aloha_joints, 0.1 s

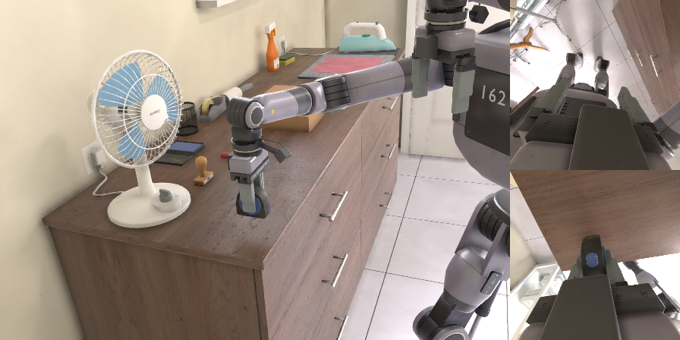R joints 75 30 -65 62 -110 99 -107, 573 -267 921, 0 -1 -100, -71 -70 0, 36. L joints 128 2 -83 93 -51 95 -85, 276 -45 1162, 0 0 -100, 0 -100 0, 94. Torso joints 368. Camera 861 625 1454, -29 -85 -44, -93 36 -9
[2.237, 0.036, -1.455, 1.616, -0.897, 1.655, -1.490, 1.00, 1.317, 0.517, -1.130, 1.083, -1.922, 1.734, -1.865, 0.38, 0.368]

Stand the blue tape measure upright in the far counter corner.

[2.237, 0.036, -1.455, 1.618, -0.897, 1.654, -1.489, 1.00, 1.341, 0.379, -1.158, 0.908, -1.951, 1.680, -1.891, 0.00, 0.368]
